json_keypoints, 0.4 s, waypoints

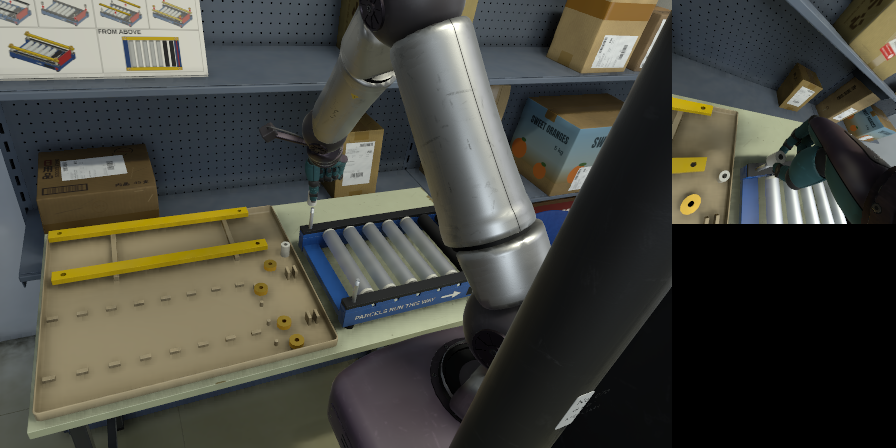R 611 2 161, 3 -1 -100, 87 -50 3, 5, tips 15 33 124, 15 62 125, 7 45 62, -11 42 56, -22 42 51. Base. Camera -157 358 710, 71 -38 -59, -39 -91 13
{"arm": {"points": [607.5, 3.9, 281.2, 599.7, 8.5, 160.9, 621.5, -4.0, 161.7], "thumb": [15.3, 33.2, 124.1], "index": [15.4, 61.8, 125.2], "middle": [6.5, 44.9, 62.4], "ring": [-10.5, 42.5, 55.9], "little": [-22.0, 41.8, 51.1]}, "base": [0.0, 0.0, 0.000]}

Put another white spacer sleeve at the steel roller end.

{"arm": {"points": [605.9, 4.0, 275.0, 599.0, 6.4, 154.8, 616.3, -3.6, 155.3], "thumb": [16.3, 42.5, 122.0], "index": [16.8, 53.0, 123.2], "middle": [6.5, 45.0, 62.5], "ring": [-10.8, 42.7, 55.6], "little": [-21.4, 41.0, 51.2]}}
